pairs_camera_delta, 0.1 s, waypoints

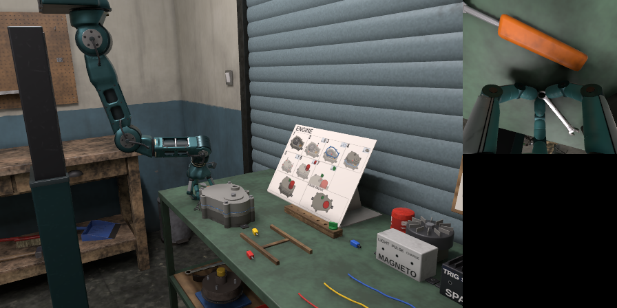R -125 182 1491, 4 97 24, 36 21 -91, 14, tips 0 -14 136, 17 10 137, -11 6 137. Base. Camera 520, -5 -97 -24

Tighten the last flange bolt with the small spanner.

position x=+1 y=+2 z=+0 grip=-4 thumb thumb_x=+0 thumb_y=+4 thumb_z=-2 index index_x=-4 index_y=-2 index_z=-2 middle middle_x=+4 middle_y=-2 middle_z=-3 | base forward=+0 left=+0 turn_left=-0.1
